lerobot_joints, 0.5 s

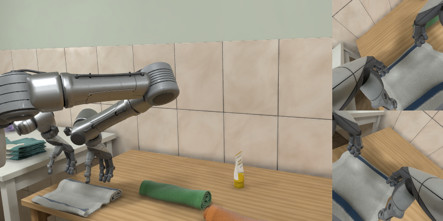R joints 80 52 -107 135 42 -66 110, 474 -103 96, -30 1 -95, 95 8 -30, 78, tips 11 4 134, 24 98 135, 7 98 135, -11 98 131. L joints 74 49 -98 133 44 -73 104, 477 79 98, -30 0 -95, -95 11 30, 77, tips 11 -4 134, 25 -98 135, 7 -98 135, -12 -98 131. Torso joints 744. Base. Camera -472 -1025 592, 83 52 -19, 53 -85 -5
{"right_j1.pos": 80.2, "right_j2.pos": 52.5, "right_j3.pos": -107.4, "right_j4.pos": 134.7, "right_j5.pos": 41.7, "right_j6.pos": -66.3, "right_j7.pos": 109.8, "right_grip.pos": 75, "right_thumb_x.pos": 11.0, "right_thumb_y.pos": 4.3, "right_thumb_z.pos": 134.1, "right_index_x.pos": 24.4, "right_index_y.pos": 98.2, "right_index_z.pos": 135.0, "right_middle_x.pos": 6.5, "right_middle_y.pos": 97.8, "right_middle_z.pos": 135.2, "right_ring_x.pos": -11.4, "right_ring_y.pos": 98.4, "right_ring_z.pos": 131.2, "left_j1.pos": 73.6, "left_j2.pos": 49.4, "left_j3.pos": -97.5, "left_j4.pos": 133.1, "left_j5.pos": 44.0, "left_j6.pos": -73.0, "left_j7.pos": 103.9, "left_grip.pos": 75, "left_thumb_x.pos": 11.0, "left_thumb_y.pos": -4.4, "left_thumb_z.pos": 133.9, "left_index_x.pos": 25.1, "left_index_y.pos": -97.9, "left_index_z.pos": 135.1, "left_middle_x.pos": 6.6, "left_middle_y.pos": -97.8, "left_middle_z.pos": 135.3, "left_ring_x.pos": -11.7, "left_ring_y.pos": -98.2, "left_ring_z.pos": 131.0, "t1.pos": 743.9, "forward.pos": 0.0, "left.pos": 0.0, "turn_left.pos": 0.0}

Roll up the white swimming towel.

{"right_j1.pos": 76.3, "right_j2.pos": 51.3, "right_j3.pos": -108.2, "right_j4.pos": 131.9, "right_j5.pos": 24.5, "right_j6.pos": -71.3, "right_j7.pos": 113.3, "right_grip.pos": 75, "right_thumb_x.pos": 10.6, "right_thumb_y.pos": 3.9, "right_thumb_z.pos": 134.4, "right_index_x.pos": 24.4, "right_index_y.pos": 98.2, "right_index_z.pos": 135.0, "right_middle_x.pos": 6.6, "right_middle_y.pos": 98.4, "right_middle_z.pos": 135.3, "right_ring_x.pos": -11.5, "right_ring_y.pos": 98.3, "right_ring_z.pos": 131.2, "left_j1.pos": 71.2, "left_j2.pos": 48.2, "left_j3.pos": -100.4, "left_j4.pos": 130.5, "left_j5.pos": 26.2, "left_j6.pos": -75.8, "left_j7.pos": 107.1, "left_grip.pos": 75, "left_thumb_x.pos": 11.2, "left_thumb_y.pos": -4.4, "left_thumb_z.pos": 134.0, "left_index_x.pos": 24.3, "left_index_y.pos": -98.4, "left_index_z.pos": 134.9, "left_middle_x.pos": 6.7, "left_middle_y.pos": -97.7, "left_middle_z.pos": 135.4, "left_ring_x.pos": -11.7, "left_ring_y.pos": -98.2, "left_ring_z.pos": 131.0, "t1.pos": 741.4, "forward.pos": 0.0, "left.pos": -0.1, "turn_left.pos": 0.0}
